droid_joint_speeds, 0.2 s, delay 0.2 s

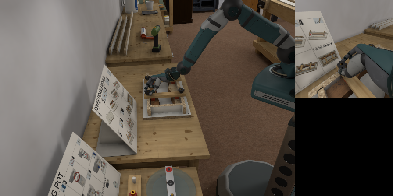R joints -33 49 102 -27 59, 611 396 62, 13 70 -71, 98 -18 0, 13, tips 11 29 123, 16 69 126, 7 45 63. Torso joints 714. Base. Camera -182 1160 732, 61 -58 -54, -72 -69 -7

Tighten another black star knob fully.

[0.00, 0.00, 0.00, 0.00, 0.00, 0.69, 0.019, -0.049, 0.001, -0.005, 0.010, -0.005, 0.000, -0.010, 0.036, 0.000, 0.000, 0.000, 0.00]
